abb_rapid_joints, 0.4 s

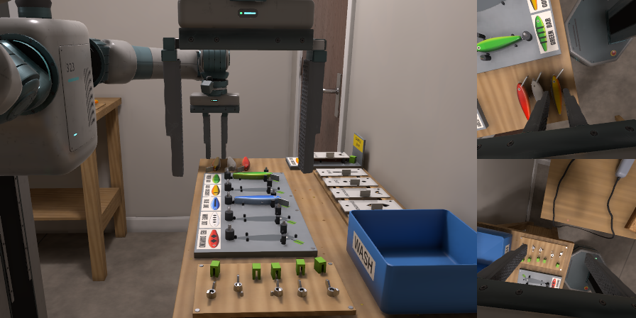R joints 137 74 -113 113 -70 106 -55, 448 -467 217, 0 0 -100, -100 -7 1, 128. L joints 83 51 -79 140 91 -97 -6, 407 221 31, 0 0 -100, -100 7 0, 31. Torso joints 623. Base. Camera 427 -909 350, 4 96 -28, 100 -4 0
T_ROB_R: MoveAbsJ [137.1,74.5,-113.5,113.5,-70.1,105.8,-55.0], vmax, fine, tool0;
T_ROB_R: g_MoveTo 128.0;
T_ROB_L: MoveAbsJ [82.5,51.4,-78.6,140.3,90.8,-97.1,-5.9], vmax, fine, tool0;
T_ROB_L: g_MoveTo 30.5;
Set_torso [622.5];
Set_base [0.0,0.0,0.0];

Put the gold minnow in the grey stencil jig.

T_ROB_L: MoveAbsJ [80.0,51.7,-80.0,140.1,87.3,-96.1,-7.0], vmax, fine, tool0;
Set_base [0.0,0.1,0.0];
